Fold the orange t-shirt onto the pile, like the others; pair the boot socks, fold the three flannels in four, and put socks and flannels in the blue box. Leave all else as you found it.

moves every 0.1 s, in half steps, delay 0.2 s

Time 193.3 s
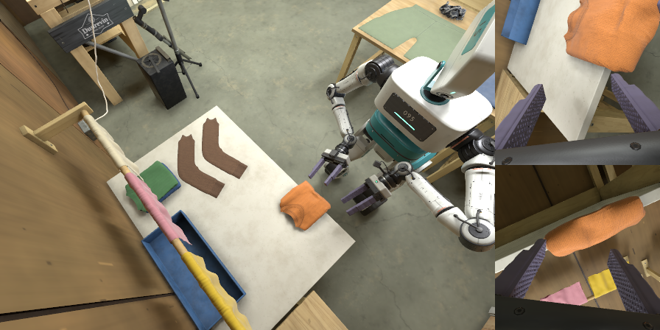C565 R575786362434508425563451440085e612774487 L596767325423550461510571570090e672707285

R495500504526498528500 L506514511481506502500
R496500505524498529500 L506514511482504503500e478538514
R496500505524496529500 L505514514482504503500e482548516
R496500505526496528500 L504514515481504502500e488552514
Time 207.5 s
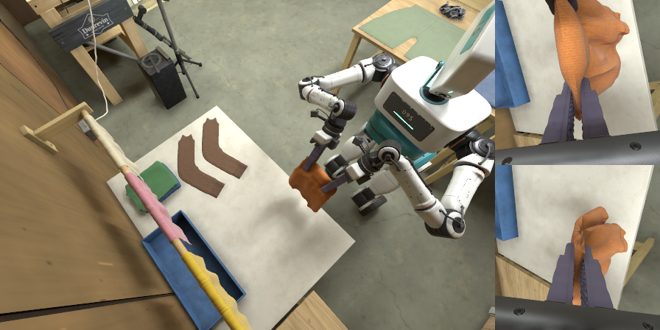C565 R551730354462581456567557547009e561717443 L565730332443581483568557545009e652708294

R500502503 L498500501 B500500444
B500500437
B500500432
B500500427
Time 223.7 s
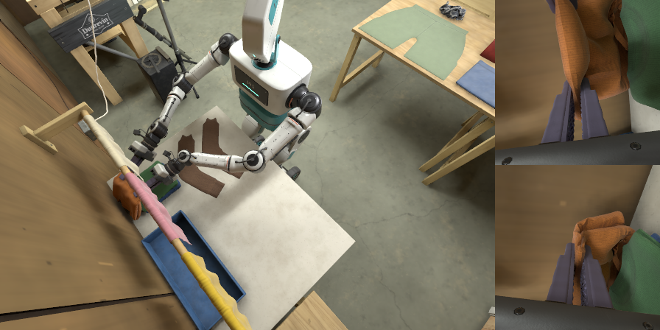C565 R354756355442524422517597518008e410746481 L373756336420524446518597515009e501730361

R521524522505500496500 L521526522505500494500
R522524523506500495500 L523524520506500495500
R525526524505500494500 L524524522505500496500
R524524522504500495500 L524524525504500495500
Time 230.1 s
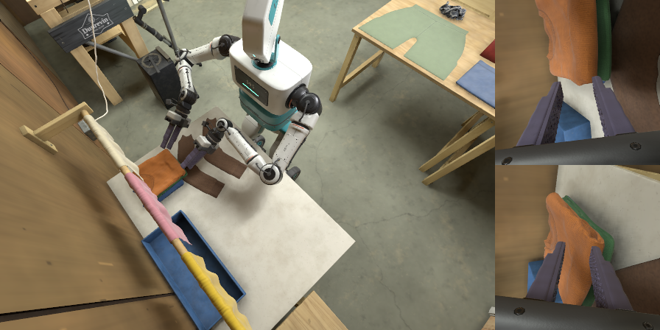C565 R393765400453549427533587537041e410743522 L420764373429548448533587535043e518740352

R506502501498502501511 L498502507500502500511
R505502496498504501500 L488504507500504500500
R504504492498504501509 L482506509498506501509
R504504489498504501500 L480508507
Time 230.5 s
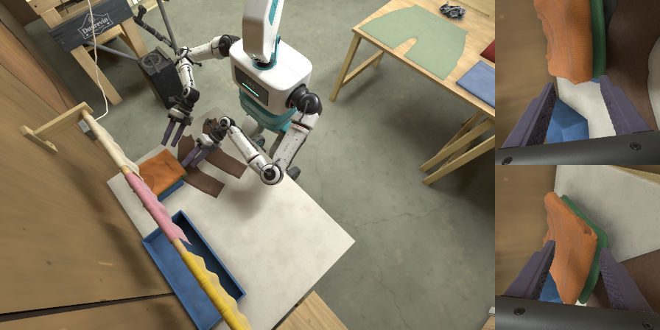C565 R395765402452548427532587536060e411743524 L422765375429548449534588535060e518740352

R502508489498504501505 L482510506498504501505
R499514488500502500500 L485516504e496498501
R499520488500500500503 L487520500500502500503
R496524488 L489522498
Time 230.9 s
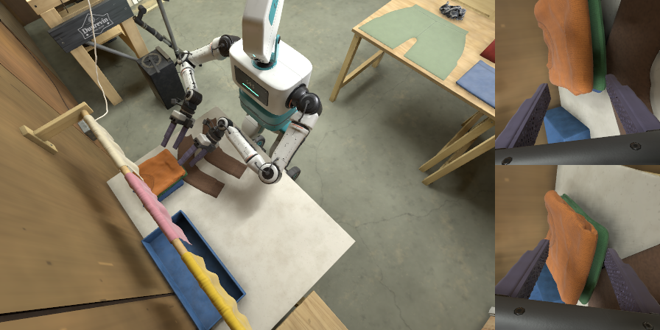C565 R396766400449547427533588534076e412746521 L418766377426547451534588533076e516741353

R494526489 L492524499
R497520492 L494518499
R498510497 L496510498
R499504498 L499506498
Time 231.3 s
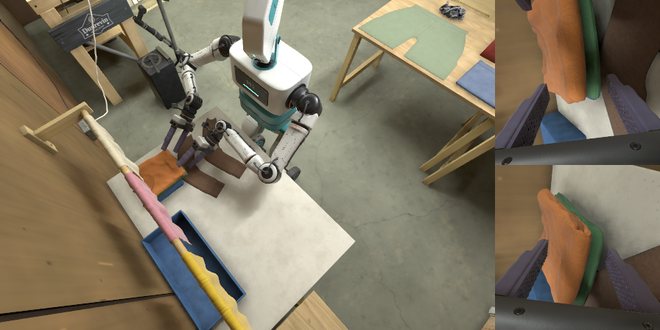C565 R395771398449547428533588534079e413749519 L415771377426547451534588532079e516742354

hold
hold
hold
R499500498
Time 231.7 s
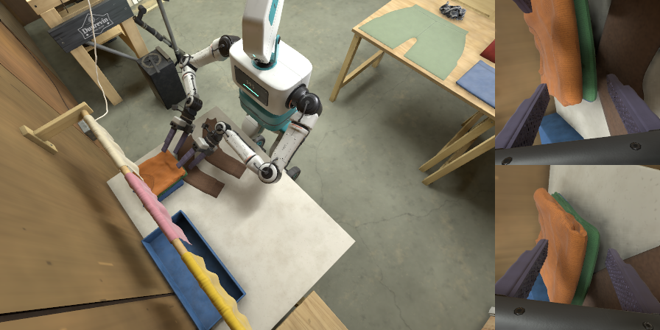C565 R395773397449547427533588534079e413750519 L415773376426547452534588532079e516742354

R498500497 L498500497
R496500495 L496500495
R492500493 L492498493
R491500492 L491498492
R491498492 L492500493
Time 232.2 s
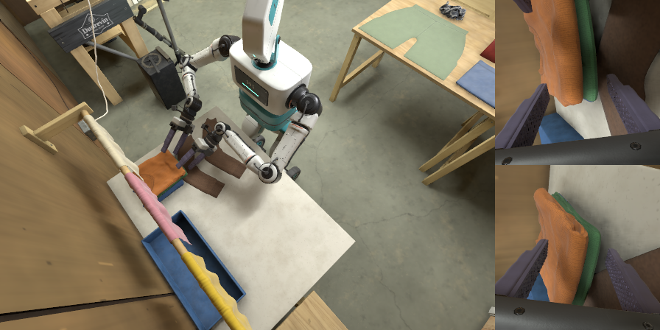C565 R394773396449547427533588534079e413750518 L414773376426547452534588532079e516742354

R494498492 L494500492
R494500492 L493500490
R491502492 L491500492
R491500492 L491500492
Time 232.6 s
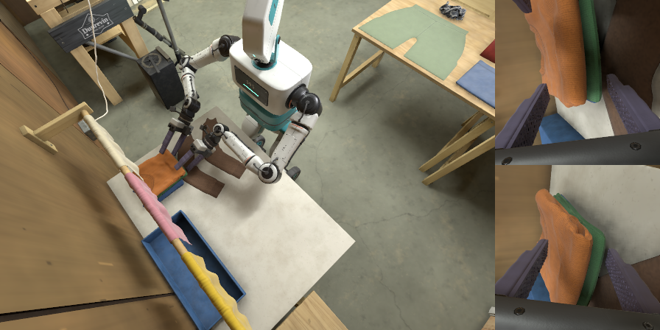C565 R393772395449547427533588534079e413750517 L413773374426547452534588532079e516742354

R491498492 L492498493
R491500492 L494500492
R491500492 L494500492
R494500492 L491500492
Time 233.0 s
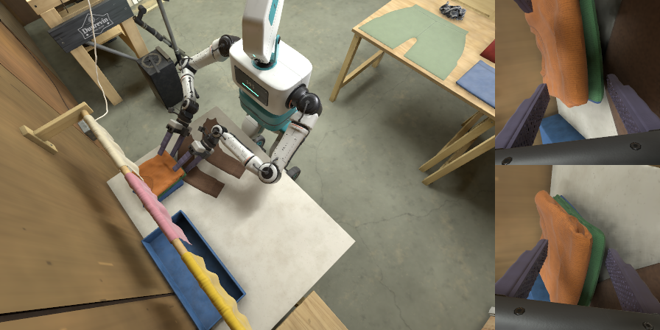C565 R391773393449547428533588534079e412750515 L411772372426547452534588532079e516741354

R494500492 L491500492
R491500492 L492500493
R491500492 L494500492
R491500492 L491500492
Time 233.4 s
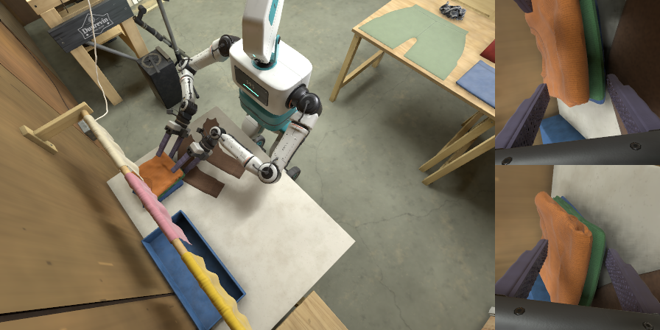C565 R389773391449547428533588534079e412750514 L409773370426547452534588532079e516741354

R491500492 L491500492
R491500492 L492500493
R494500492 L494500492
R494500492 L493500490
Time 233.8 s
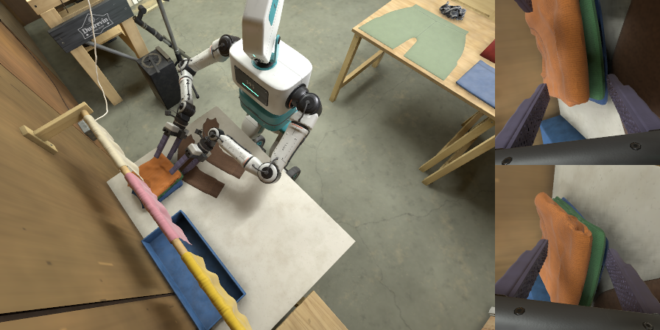C565 R387773389449547428533588534079e411750512 L407773369426547452534588532079e516740354

R491500492 L493500490
R491500492 L491500492
R491500492 L492500493500498500500
R492500493 L492500493
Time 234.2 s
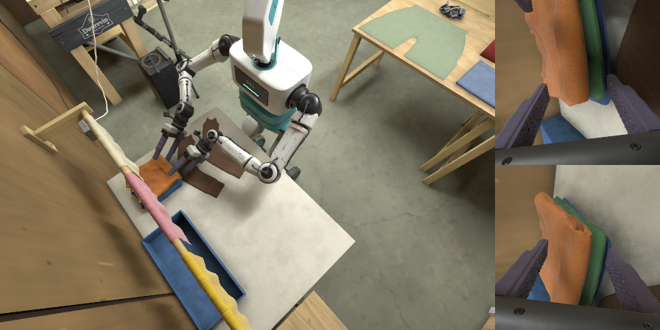C565 R386773387449547428533588534079e411750510 L406773367426547452534588532079e515740354

R494500492 L493500490
R493500490 L493500490
R493500490 L491500492
R491500492 L492500493
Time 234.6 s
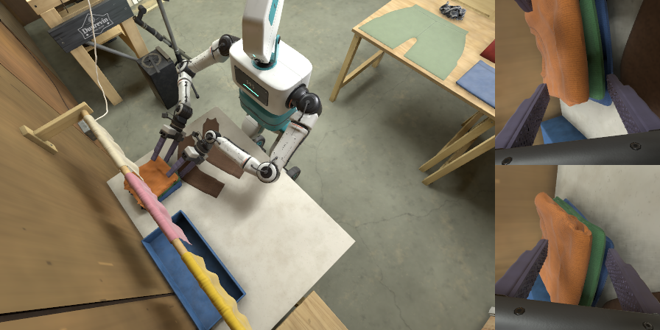C565 R384773385449547427533588534079e411750509 L404773365427547451534588533079e515740354

R491500492 L492498493
R491500492 L493498490
R492500493500502500500 L494500492e498490497
R496500495 L495500494
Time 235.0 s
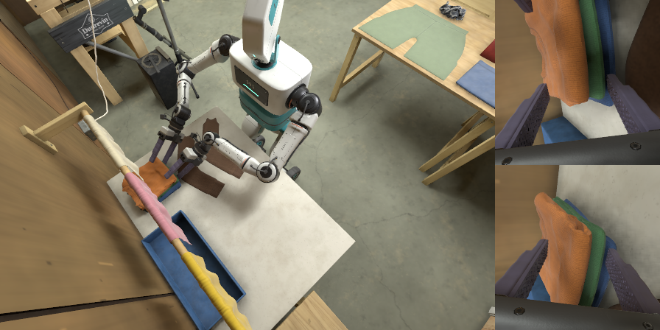C565 R382773383449547427533588534079e411750507 L403772363427547451534588533079e514739354

R498500497
hold
hold
hold
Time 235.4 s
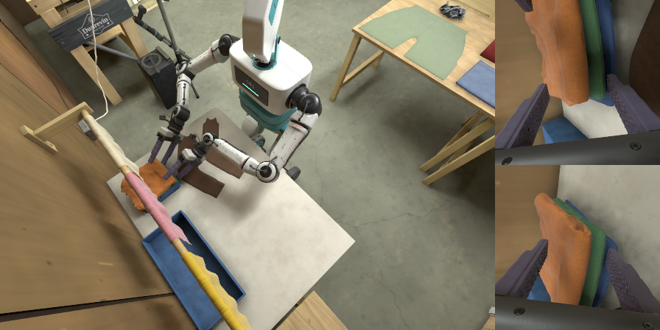C565 R381773383449547428533588534079e411750506 L402772362427547451534588533079e514738354

hold
L498502501
hold
L500502500
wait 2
R502500503 L504498502
R505496506 L508496504
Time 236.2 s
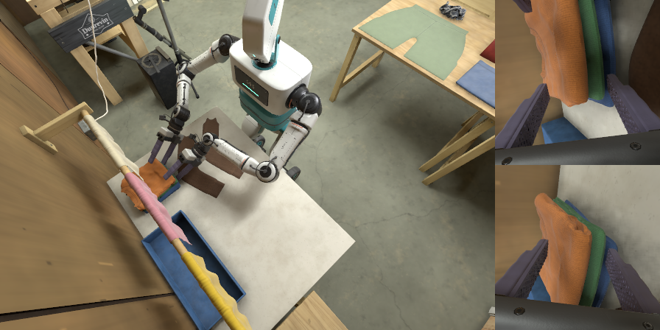C565 R381773383449547428533588534079e411750506 L402773362426547451534588533079e514738354

R510490513 L514490509
R514486519 L520488513
R513486520 L521488514
R510488517 L517488512
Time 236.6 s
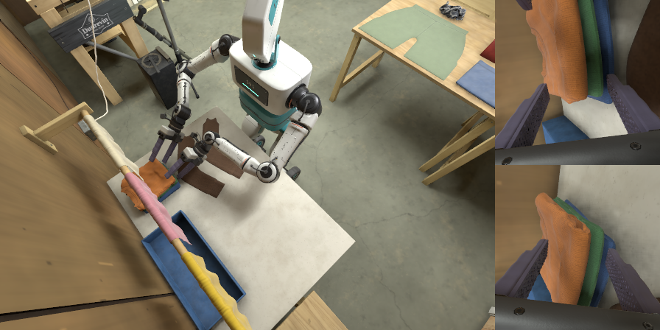C565 R382772384449547428533588534079e411750507 L403772363426547451534588533079e514738353

R508492511 L510492507
R506496508 L506496505
L504498502
hold
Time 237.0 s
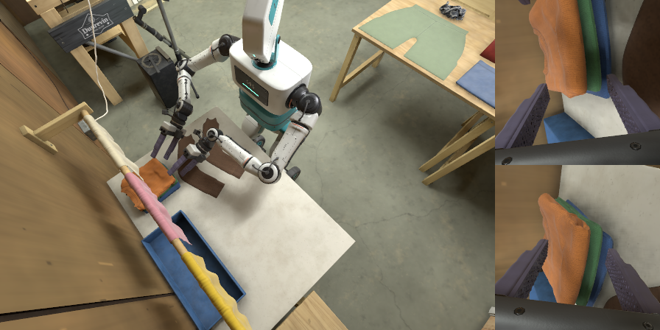C565 R385769388449547428533588534079e410749510 L407769366426547451534588533079e516738352

hold
hold
R500492500e496486501 L500492500e502492499
R500478500e496472501 L500478500e502478499
R500464500e498462501 L500464500e500464500
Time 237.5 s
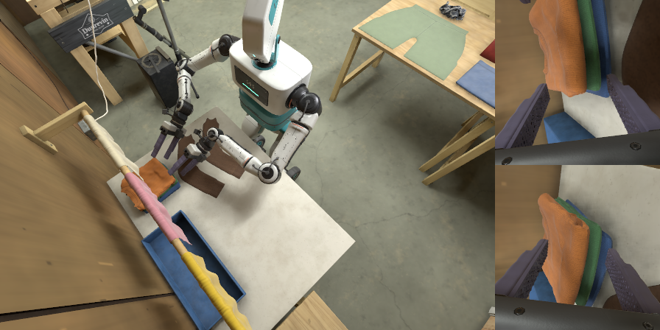C565 R385769388449547428533588534079e410749511 L408769366427547451534588533079e516738352

R500454500e499456498 L500454500e500456500
R500448500e497452500 L500448500e499452498
R500450500e497454500 L500450500e499454498
R500456500e500458500 L500458500e500458500
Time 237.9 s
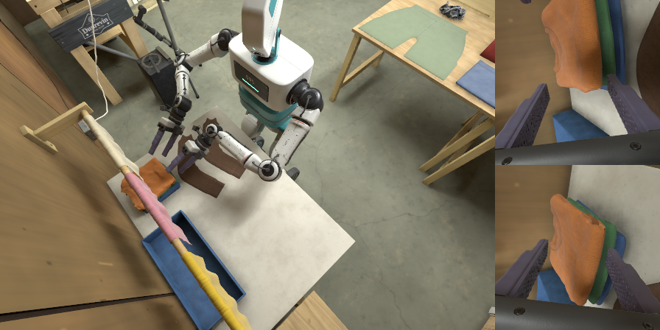C565 R385760388449547428533588534079e410741511 L408760366426547451534588533079e516731352

R500458500e500458500 L500458500e500458500
R500460500e500460500 L500460500e500460500
R500462500e500462500 L500460500e500462500
R500462500e501462502 L500464500e500462500
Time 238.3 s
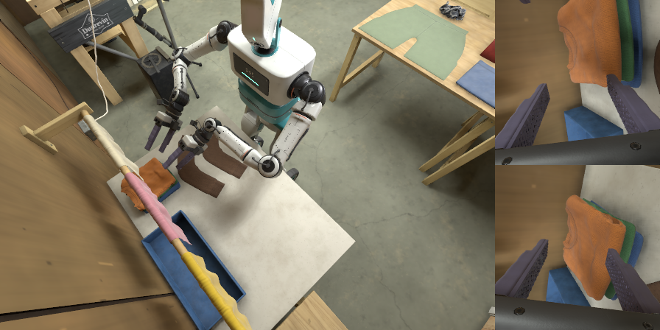C565 R385750388449547428533588534079e409731511 L408750366426547451534588533079e516721352

R500460500e500460500 L500462500e500460500
R500464500e501462502 L500466500e501462502
R500476500e504468502 L500476500e503468500
L500490500
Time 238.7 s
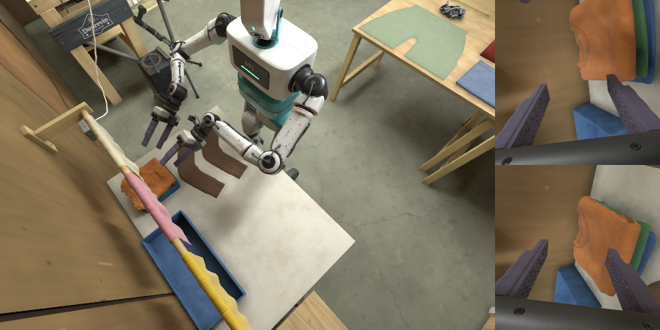C565 R385741388449547428533588534079e409722511 L408742366426547451534588533079e515712352

hold
hold
hold
hold
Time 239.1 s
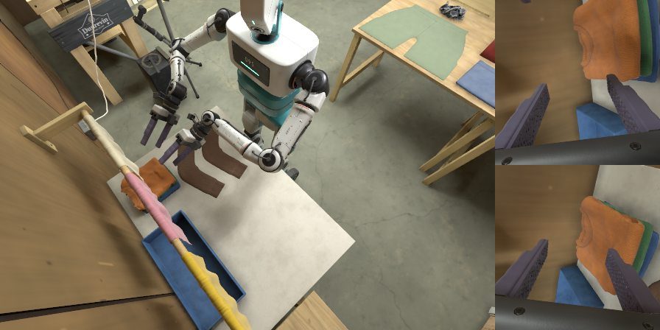C565 R385740388449547428533588534079e410718511 L408740366427547451534588533079e516708352

R503498508504496499500 L506500498499504498500
R508500517509494498495 L514500495500508493495
R514502529515490496500 L529502489501516484500
R521504539521484494491 L538502484500524477491
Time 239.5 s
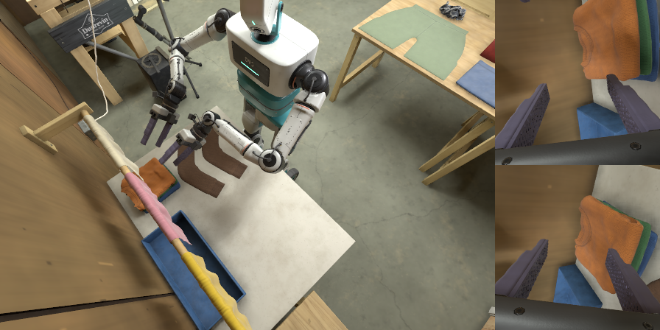C565 R385739389450548428533587536079e409718511 L408740366426547452536588532079e516708352

R522504543524482495500 L542504483499526476500
R522508543524482495495 L542506486499526476487
R521510542525482494500 L541510485501524474500
R520512540525482494496 L541510485501524474496
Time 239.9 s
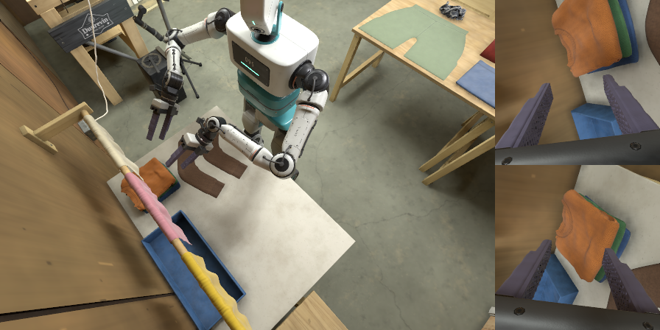C565 R390740398460561431530579552065e407710517 L417741363428559465555580524066e525702344

R520514537524482495500 L538512487499526476500
R519516538525482494495 L538514487499526476496
R518516534525482494500 L536516488501526474500
R517518532524482495496 L536518488500526473495
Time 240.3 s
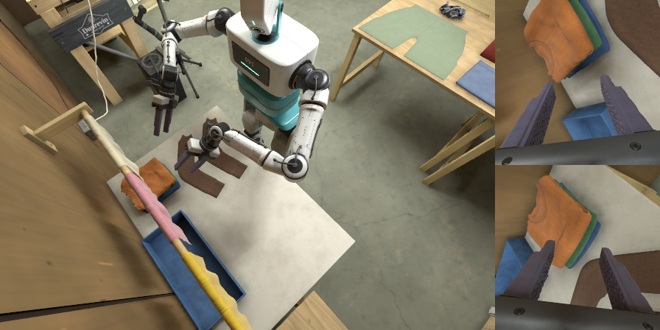C565 R394743407472574439525567570056e405703522 L425743360435572478572569511058e534694338

R518522531524482495500 L536520488498524474500
R515522531525482494496 L533522491499524476496
R516524528525482494500 L533522491501526474500
R516526525525482494495 L531524492501526474496
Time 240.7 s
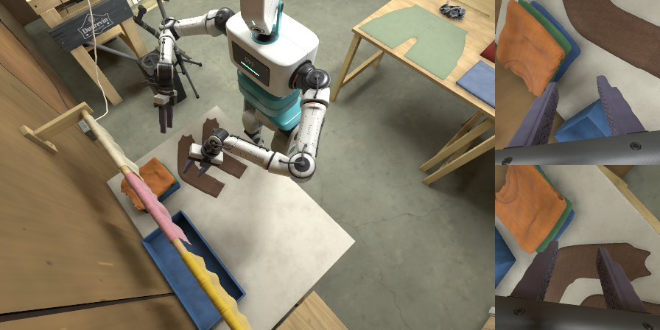C565 R398748414482585451517552584048e404700522 L433747357446584489584553496049e538689336

R515528524525482496500 L531526492499526476500e488484501
R514528522525482496496 L530528493499526476496
R514530519525484494500 L528528494500526473500
R513528518525484494496 L528530494500526473495
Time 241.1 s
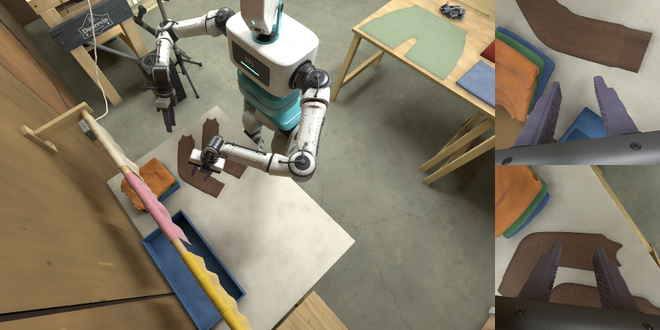C565 R402753420492594466506534594039e402699518 L440752355462592498590537479041e538685335

R512530516524482495500 L526530495499526476500
R512532513522482496500 L526530495500524477500
R512538513516488498500 L525534496500520480500
R511544512509494498500 L522542496498516484500
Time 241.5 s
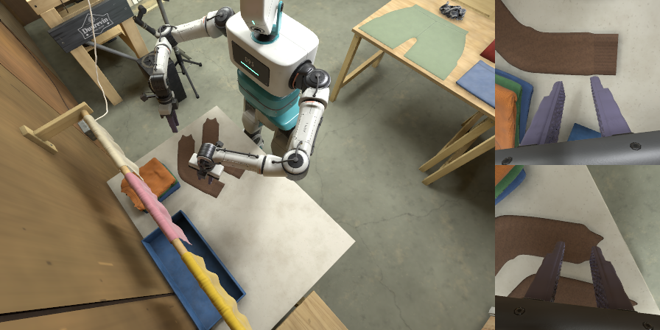C565 R404760423499599483494517598035e401700510 L446759354480598504590519461036e533685337

R510554510 L522554496498508491500
R509562508 L520566497500502497497
R509564506 L518572497500500500497
R508558504 L514566499498500501497e507524502
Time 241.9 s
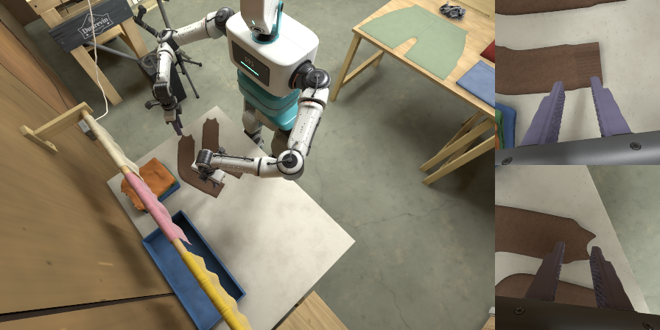C565 R407771426501599489490511599035e402703508 L451769354491599505587510452036e530688338

R505542504500500500500 L510546500
R501524502 L504526499
R500510500 L502512499
hold
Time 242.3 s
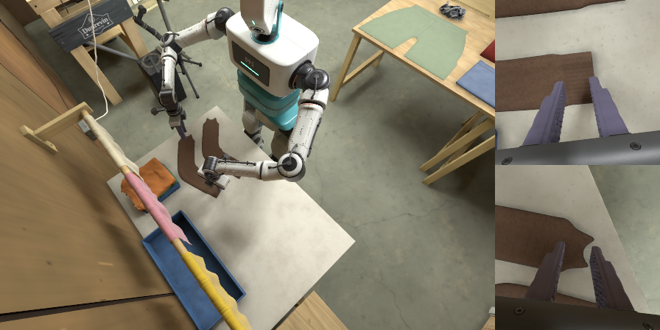C565 R408782427501599490490510599035e404708509 L454781353491599504587510452033e532694339

hold
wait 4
L499498498
hold
hold
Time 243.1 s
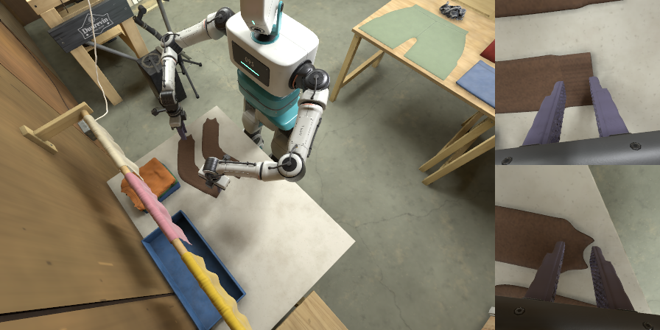C565 R408782427501599489490511599035e404708509 L454782353490599504587510452033e532694339

hold
R502502499 L501502502
R502504499 L503504500
R503508498 L506510498502500499500
R506512495 L507512500
R508512497 L507512500
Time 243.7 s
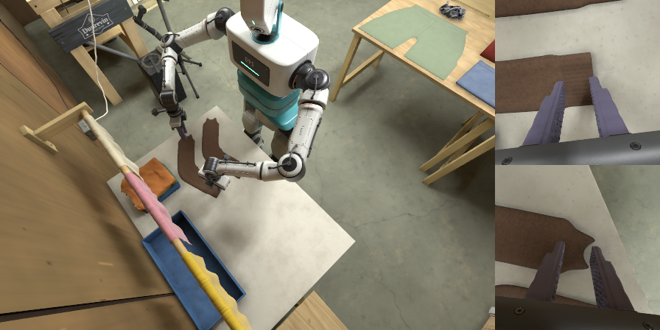C565 R408783426501599489490511599035e404709508 L454783353490599504587510452033e532695339

R506510498 L506510498
R503508498 L504508499
L504506499
R502502499 L503502500
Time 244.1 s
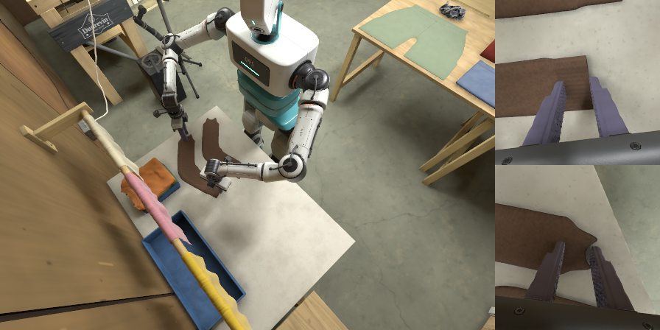C565 R410785426501599489490511599035e405710508 L455785353491599505587510452033e533696339

hold
hold
hold
R500502500 L500502500
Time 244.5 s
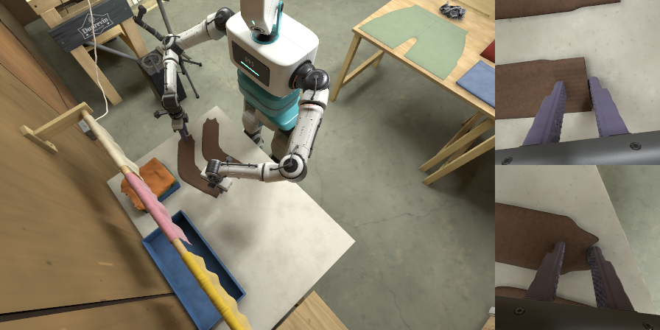C565 R410786425501599489490511599035e405710507 L456786353491599505587510452033e533696339

R500504500
R500506500 L500504500
R500506500 L498506501
R500506500 L498506501
R500508500 L500506500
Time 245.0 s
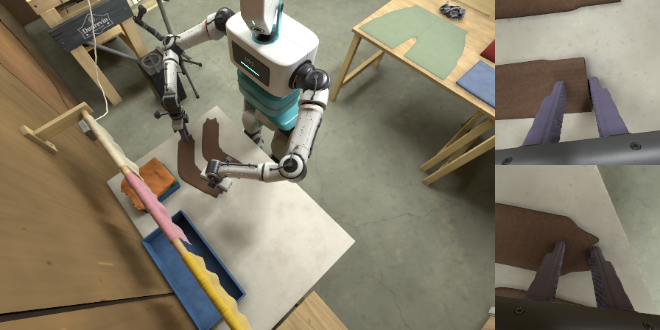C565 R410786425501599489490511599035e405710507 L456786353491599505587510452033e533696339

L500506500
hold
hold
R500506500
R500506500502500499497
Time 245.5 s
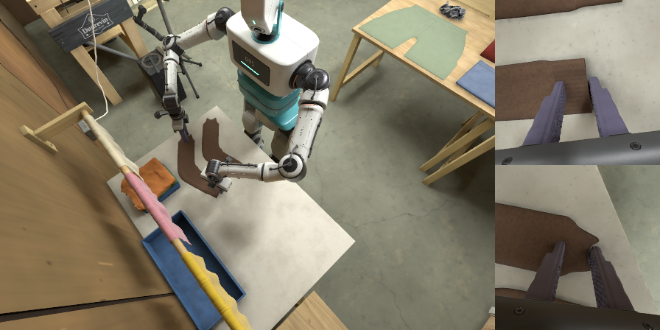C565 R410787425501599490490510599035e405711507 L456787353491599505587510452033e532697339

R500506500502500499496
R500506500500500500509
hold
hold
hold
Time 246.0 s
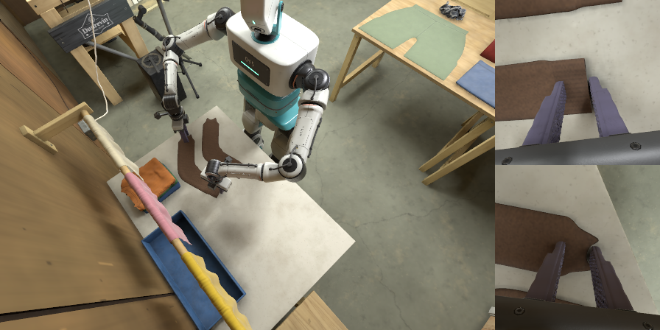C565 R410787425501600490490510599032e405711506 L456787353491599505587510452033e532697339

hold
hold
hold
hold
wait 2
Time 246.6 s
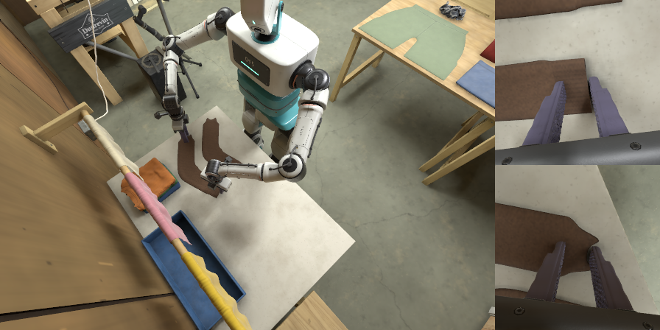C565 R410787425500599490490510599034e405711506 L456787353491599505587510452033e532697339

R500506500499500498495 L499506498503500500497
L497506500503500500497
R500508497500500500490 L496506501500500500492
hold
R501506494500500497496 L492504503502500503490
L492504503
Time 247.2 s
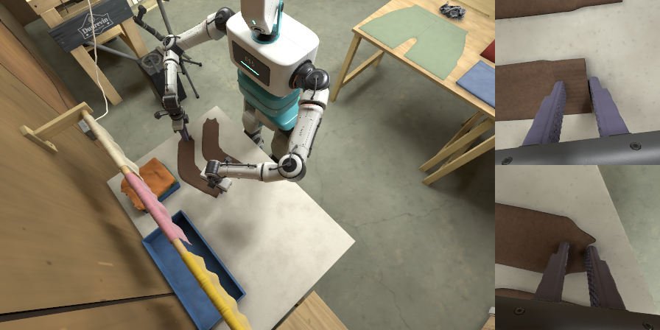C565 R410787425500599490490510599025e405711506 L456787353492600505588509453030e532697340

R501508494500500500496 L494504505501500502497
R501508494
R501506494499500498495 L494504505501500502495
L492506506
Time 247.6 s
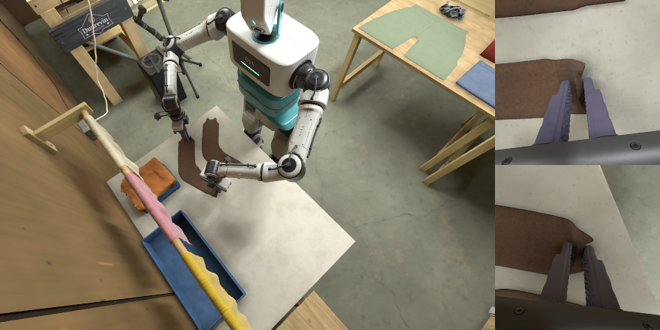C565 R410787424501600490490510599017e405711505 L455787353491599505588510453018e532697340

R500508497500500500497 L495504504500500500496
R499508496 L492504503
R500506497500500500497 L496504501500500500497
R500506497 L496504501
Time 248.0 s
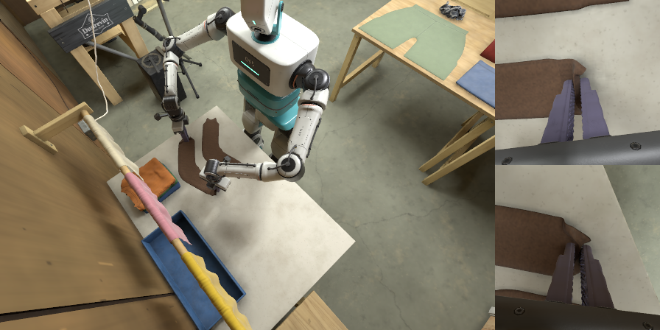C565 R410787423501599490490510599010e405711505 L454787354491599505588510453010e531697340

R500506497 L497506502
R501506494 L497506502
hold
L498504501
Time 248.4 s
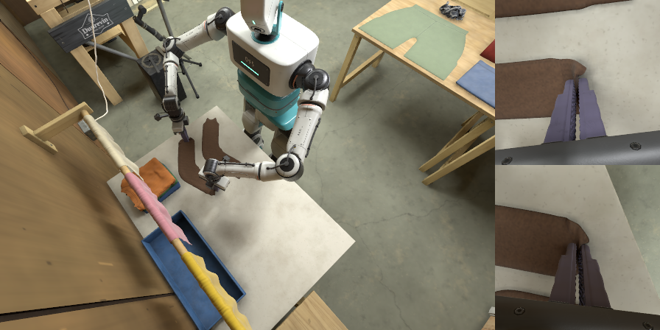C565 R410787423500599490490510599005e405711504 L453787354491599505588510453006e530697340

hold
R500508500 L499506498
hold
hold
